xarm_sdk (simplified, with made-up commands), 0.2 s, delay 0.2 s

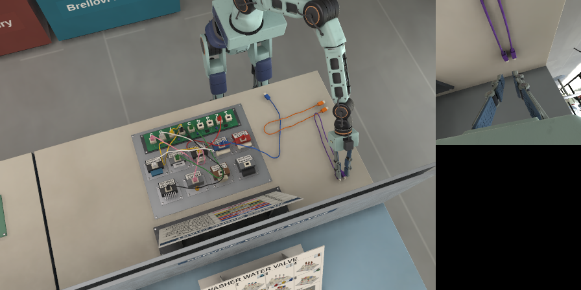R 767 137 79, 64 -5 -77, 8 100 0, 24. Base. Camera 1027 -537 1550, -34 15 -93, 34 94 3
arm.set_servo_cartesian([766.8, 137.4, 78.8, 179.8, 40.0, 175.5])
arm.set_gripper_position(148)
base.move(0.0, 0.0, 0.0)

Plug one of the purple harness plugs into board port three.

arm.set_servo_cartesian([756.1, 133.9, 57.0, 179.5, 39.8, 185.1])
